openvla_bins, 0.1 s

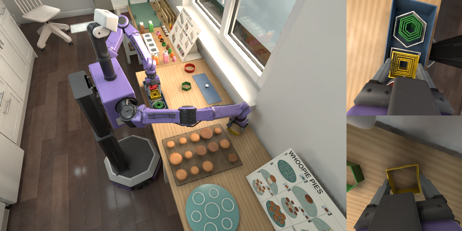R 407 70 1254, 12 49 86, 74 54 -40, 79. L -134 -164 1409, 11 83 55, -95 25 -19, 69. Base. Camera 1928, 0 -60 -80

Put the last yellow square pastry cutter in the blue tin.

129 128 128 128 128 128 179 128 128 128 128 128 128 152 128 128 128
